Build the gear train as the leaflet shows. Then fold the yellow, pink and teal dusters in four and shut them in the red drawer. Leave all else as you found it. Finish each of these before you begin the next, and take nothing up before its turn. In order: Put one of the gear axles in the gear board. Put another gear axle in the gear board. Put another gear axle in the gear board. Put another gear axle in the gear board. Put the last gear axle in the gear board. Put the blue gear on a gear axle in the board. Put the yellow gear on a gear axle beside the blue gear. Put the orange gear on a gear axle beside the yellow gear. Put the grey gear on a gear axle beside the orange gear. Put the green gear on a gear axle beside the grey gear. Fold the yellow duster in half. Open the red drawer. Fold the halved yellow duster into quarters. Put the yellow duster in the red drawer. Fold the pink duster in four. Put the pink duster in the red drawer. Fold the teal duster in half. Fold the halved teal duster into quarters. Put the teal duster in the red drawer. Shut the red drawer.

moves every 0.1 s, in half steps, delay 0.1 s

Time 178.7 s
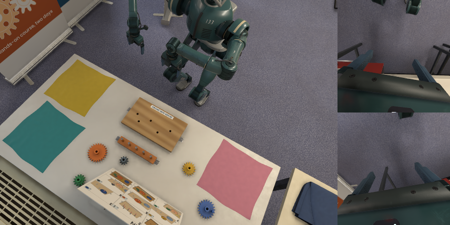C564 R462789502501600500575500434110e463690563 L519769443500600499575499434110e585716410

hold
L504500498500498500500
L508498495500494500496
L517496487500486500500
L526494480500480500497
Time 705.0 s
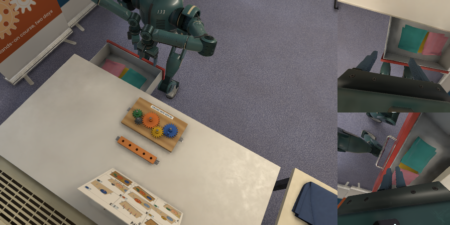C564 R461779496496600497516498401011e399691517 L486756448498600496414500551087e560702434

R511518519504534494500e502504494 L552488496
R511520517504536496497 L554488496498500500505
R509520515502536496500 L555488494496500502500
R509522513502536498500 L555490494496500502506
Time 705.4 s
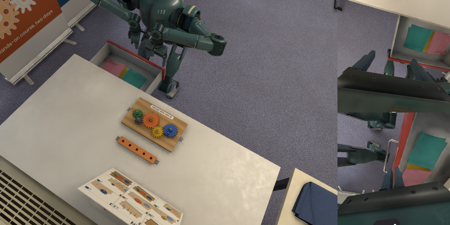C564 R463783500500600501491501400007e399692516 L497753447497600494414500551098e573704437

R507524513502536498500 L555488494496500502500e556510524
R507526513502536498493 L553488494496500502504
R507526513502532500500 L548490496
R507528511502526500500 L540492497498500500500
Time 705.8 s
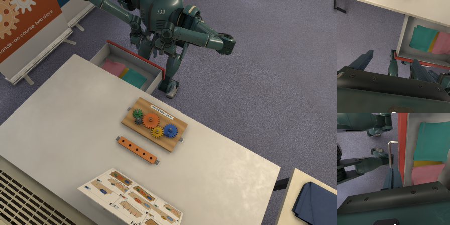C564 R465788502501600502465503406000e401693513 L509751446495599491414500551108e585707442

R506532506502520498500 L530494496
R502536504502514498500 L518496497498500500500
R500538502500506500500e514516479 L508498499
R500540500e516516477
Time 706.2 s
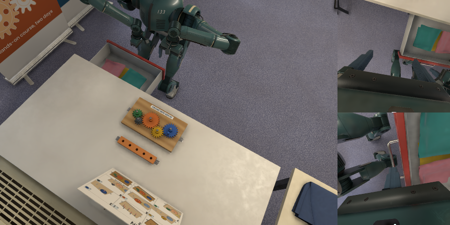C564 R466794504502600504451504413000e403696509 L515750445494599489414500551108e592710445

R500538498
R500532500
R500522500
R500514500
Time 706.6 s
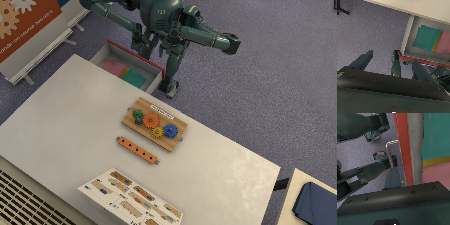C564 R466802504502600504450504413000e406700504 L516750445494599489414501551108e592710445

hold
R500502500
hold
hold
R498500498
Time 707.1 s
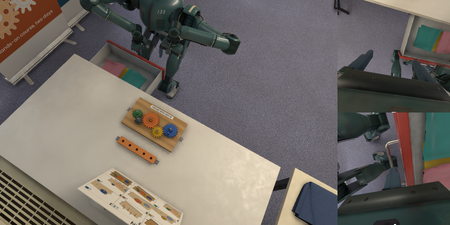C564 R466804504502600503450504413000e406702503 L516750445495599489414501551108e592710445

hold
R496500494
R495502492498500502500
R493502489
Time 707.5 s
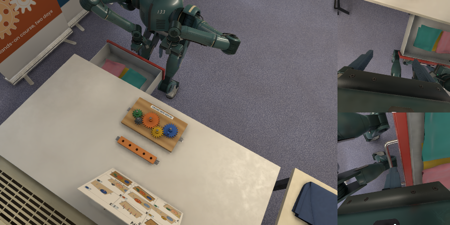C564 R466804503502600503450504413000e406702504 L516750445495599489414501551108e592710445

R493502485496500502500
R489502481496502504500
R488502479494500504500
R486500475492500505500
